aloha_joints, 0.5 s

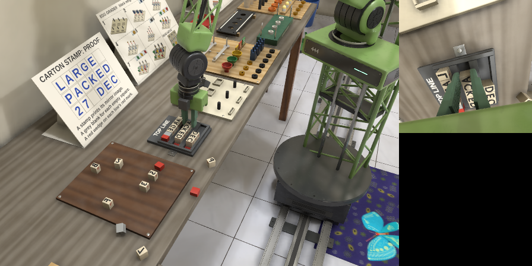R joints 6 48 115 0 17 146, 776 -81 844, 0 0 -100, -46 89 0, 21. Torso joints 708. Base. Camera 1324 701 1611, -46 -61 -64, -80 60 0
[0.112, 0.841, 2.013, 0.000, 0.289, 2.551, 0.20, 0.708, 0.000, 0.000, 0.000]

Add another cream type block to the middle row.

[0.112, 0.843, 2.012, 0.000, 0.286, 2.549, 0.34, 0.708, 0.000, 0.000, 0.000]
